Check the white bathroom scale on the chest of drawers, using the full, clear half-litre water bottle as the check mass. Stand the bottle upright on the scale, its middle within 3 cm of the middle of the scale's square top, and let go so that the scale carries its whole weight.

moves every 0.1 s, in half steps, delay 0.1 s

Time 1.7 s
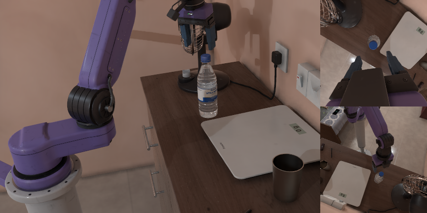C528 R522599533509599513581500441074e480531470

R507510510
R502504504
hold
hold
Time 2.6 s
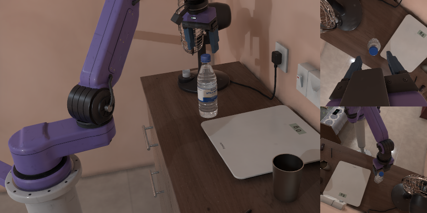C528 R523604535510598514581500441074e481534472

R506548511
R506540506500500500490
R503528505
R502518504
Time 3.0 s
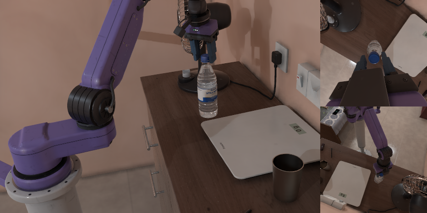C528 R524614537510599514581500441046e483538475

hold
R500502500
R500500500500500500460
R500500500500500500460
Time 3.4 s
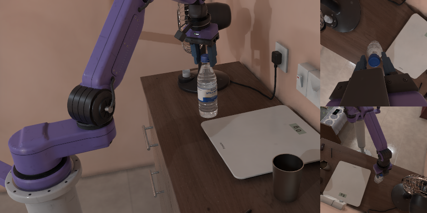C528 R524615537510599514581500441034e484539475

R500500500500500500490
R500500500500500500490
R500500500500500500490
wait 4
R502488499
R503474494
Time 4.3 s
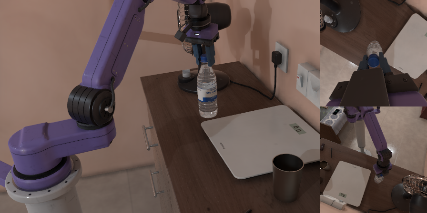C528 R524615537510599514581500441032e484538475

R513452482
R523434467
R537436446
R546450429
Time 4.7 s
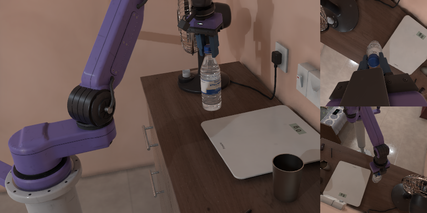C528 R529603530510598514581500441032e484534469

R554468416
R557480412
R558490409
R557496412
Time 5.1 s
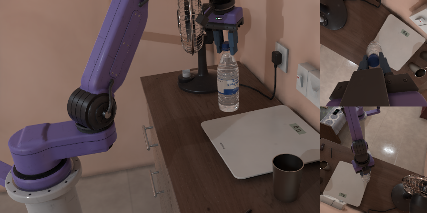C528 R542599511510599514581500441032e488530457

R556500415
R554504416
R547506427
R538508441
